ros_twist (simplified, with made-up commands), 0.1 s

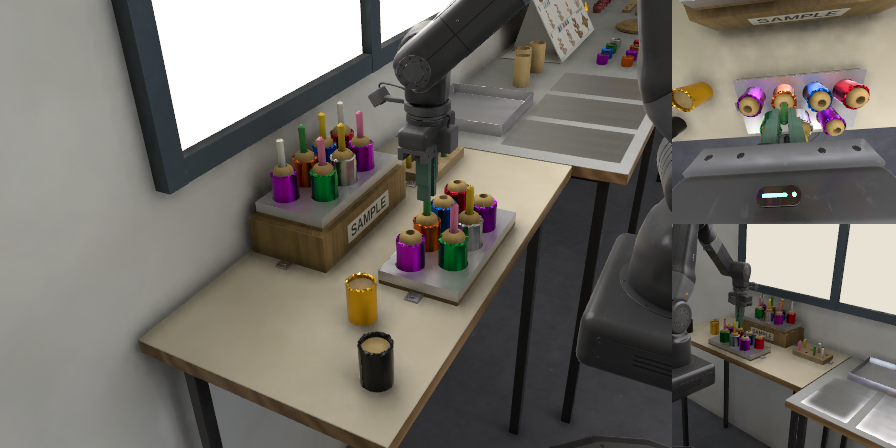R 442 27 128, 0 0 -100, 0 -100 0, 11. Base. Camera 60 863 607, 48 -72 -50, -85 -52 -7

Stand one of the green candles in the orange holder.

twist: {linear: {x: 0.000, y: 0.001, z: -0.006}, angular: {x: 0.00, y: 0.00, z: 0.00}}
gripper: {position: 0.007}
cmd_vel: {linear: {x: 0.000, y: 0.000}, angular: {z: 0.00}}
